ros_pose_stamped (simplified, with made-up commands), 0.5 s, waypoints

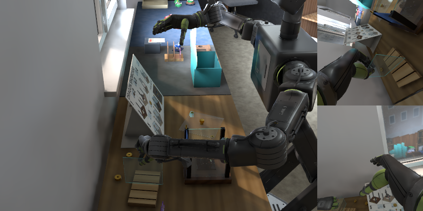R 455 -91 1278, 50 72 -47, 86 -36 35, 96, tips 15 -12 123, 21 106 124, 4 106 125, -13 107 122, -28 104 102. L 556 277 962, 49 -13 -86, 14 99 -7, 0, tips 15 -41 124, 24 -52 126, 6 -52 124, -10 -42 56, -22 -41 51. Camera 480 1144 1754, 1 -84 -54, -100 0 -2
right_pose: {position: {x: 0.4550, y: -0.0913, z: 1.2778}, orientation: {x: -0.663, y: -0.546, z: -0.493, w: 0.139}}
right_gripper: {position: 0.0960}
right_thumb: {thumb_x: 0.0149, thumb_y: -0.0120, thumb_z: 0.1231}
right_index: {index_x: 0.0211, index_y: 0.1056, index_z: 0.1242}
right_middle: {middle_x: 0.0039, middle_y: 0.1063, middle_z: 0.1253}
right_ring: {ring_x: -0.0125, ring_y: 0.1067, ring_z: 0.1216}
right_little: {little_x: -0.0281, little_y: 0.1044, little_z: 0.1022}
left_pose: {position: {x: 0.5563, y: 0.2772, z: 0.9621}, orientation: {x: 0.061, y: 0.963, z: -0.051, w: 0.257}}
left_gripper: {position: 0.0000}
left_thumb: {thumb_x: 0.0154, thumb_y: -0.0407, thumb_z: 0.1238}
left_index: {index_x: 0.0244, index_y: -0.0517, index_z: 0.1257}
left_middle: {middle_x: 0.0058, middle_y: -0.0524, middle_z: 0.1244}
left_ring: {ring_x: -0.0100, ring_y: -0.0421, ring_z: 0.0561}
left_little: {little_x: -0.0219, little_y: -0.0414, little_z: 0.0513}

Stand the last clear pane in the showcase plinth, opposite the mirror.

right_pose: {position: {x: 0.4550, y: -0.0914, z: 1.2774}, orientation: {x: -0.662, y: -0.546, z: -0.493, w: 0.139}}
left_pose: {position: {x: 0.5396, y: 0.2715, z: 1.0670}, orientation: {x: 0.098, y: 0.961, z: -0.059, w: 0.252}}
left_thumb: {thumb_x: 0.0211, thumb_y: -0.0810, thumb_z: 0.0991}
left_index: {index_x: 0.0174, index_y: -0.0305, index_z: 0.1146}
left_middle: {middle_x: 0.0046, middle_y: -0.0352, middle_z: 0.1133}
left_ring: {ring_x: -0.0108, ring_y: -0.0428, ring_z: 0.0555}
left_little: {little_x: -0.0217, little_y: -0.0420, little_z: 0.0507}
